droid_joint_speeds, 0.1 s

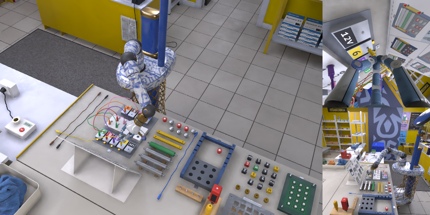R joints -24 61 31 69 -73 72 117, 623 274 929, 47 -43 -77, 59 -50 63, 0, tips 0 -5 147, 7 4 148, -6 4 148. Torso joints 573. Base. Camera 1516 963 2382, -62 -31 -72, -49 87 4

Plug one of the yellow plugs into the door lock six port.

[0.00, 0.00, 0.00, 0.00, 0.00, 0.00, 0.00, 0.96, 0.000, 0.000, 0.000, 0.000, 0.000, 0.000, 0.000, 0.000, 0.000, 0.000, 0.000, 0.000, 0.00]
